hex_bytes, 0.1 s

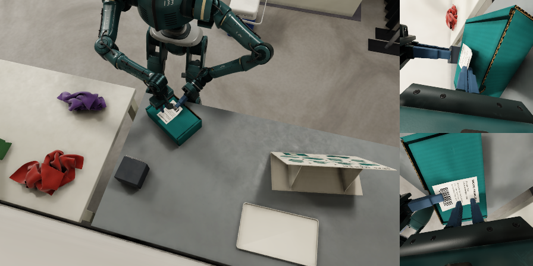R -188 1151 669, -1 100 -1, -70 -2 -72, 20. L -126 1191 707, -68 35 -64, 25 94 25, 0. Base. Camera 1289, -1 91 42, 100 1 0

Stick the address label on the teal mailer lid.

7FC7FC8A5800800800D24800800800800800800FFF800800800
